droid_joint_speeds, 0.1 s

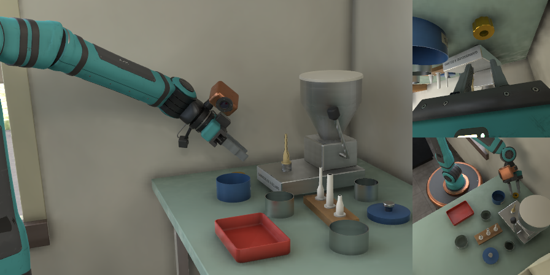R joints -25 -6 122 -53 42 82, 661 149 80, 67 -28 -69, 38 93 0, 36. Camera 97 -1112 495, 34 91 -26, 93 -36 -5

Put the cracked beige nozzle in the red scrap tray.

[0.15, 0.08, -0.19, -0.29, 0.28, 0.35, 0.67]
